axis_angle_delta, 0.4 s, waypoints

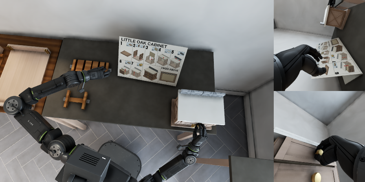R 532 -340 1049, 92 40 0, 17 -38 91, 4, tips 14 32 102, 20 48 103, 4 49 103, -8 33 52, -17 33 47. L 519 269 1121, 71 0 -71, -36 86 -35, 28, tips 13 -19 104, 20 -59 105, 5 -60 106, -8 -34 55, -18 -33 50. Base. Camera 212 -110 2087, 29 16 -94, 50 -87 1

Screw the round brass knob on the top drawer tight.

right position: 0.4 0.3 0.0; rotation: 0.91 0.41 0.02 17.6; gripper: 0.0; thumb: 0.2 2.7 -1.5; index: -0.3 -1.3 -0.6; middle: 0.0 -1.4 -0.7; ring: 0.0 0.0 -0.3; little: 0.0 0.0 -0.2
left position: 0.0 0.0 0.0; thumb: 0.0 0.1 0.0; middle: 0.0 -0.1 0.0; ring: 0.0 -0.1 0.0; little: 0.1 0.0 -0.1
base: 0.0 0.0 0.0
